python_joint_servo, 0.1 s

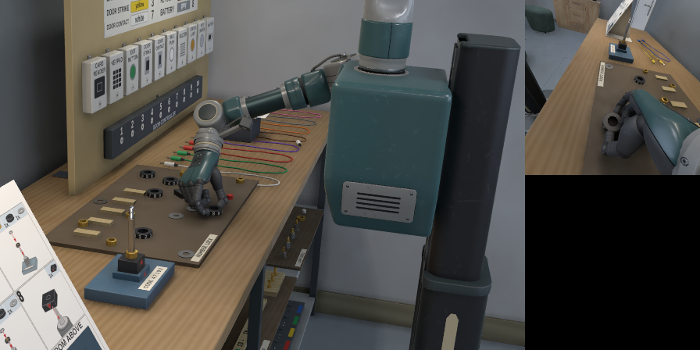R joints 60 79 -82 90 130 -72 -69, 383 -331 11, -35 14 -92, 33 94 2, 20, tips 17 22 107, 17 70 108, 6 43 69, -10 40 62, -21 39 56. Torso joints 642. Base. Camera 16 1088 605, 17 -93 -32, -98 -20 6
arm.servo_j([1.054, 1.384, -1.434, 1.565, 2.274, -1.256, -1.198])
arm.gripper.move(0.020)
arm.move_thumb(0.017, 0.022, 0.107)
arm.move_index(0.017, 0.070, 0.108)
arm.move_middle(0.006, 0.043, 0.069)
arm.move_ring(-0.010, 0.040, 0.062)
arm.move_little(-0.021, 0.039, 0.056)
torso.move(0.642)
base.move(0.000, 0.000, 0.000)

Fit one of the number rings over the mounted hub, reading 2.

arm.servo_j([1.087, 1.422, -1.402, 1.648, 2.269, -1.241, -1.081])
arm.gripper.move(0.005)
arm.move_thumb(0.017, 0.025, 0.106)
arm.move_index(0.017, 0.065, 0.107)
arm.move_middle(0.006, 0.043, 0.066)
arm.move_ring(-0.010, 0.040, 0.059)
arm.move_little(-0.020, 0.040, 0.055)
